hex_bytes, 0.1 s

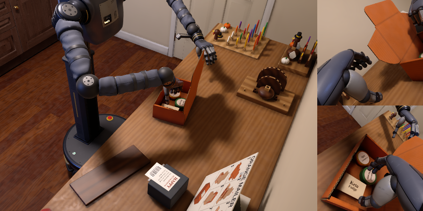R 113 1012 1148, 8 100 -3, 37 0 93, 66, tips 15 6 124, 24 87 125, 7 87 125, -10 41 63, -22 40 58. L 299 984 1392, 22 76 -61, -26 65 71, 74, tips 15 -2 124, 21 -91 125, 4 -91 125, -12 -91 122, -28 -92 108. Base. Camera 1118, 4 68 73, 100 -6 0

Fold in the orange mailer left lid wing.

8087FE7E880080080081F8008478008007B88008007B98008008008008008008007FC7B683B7EC8198243AC800800800800800800800800800800800800800800800800800800
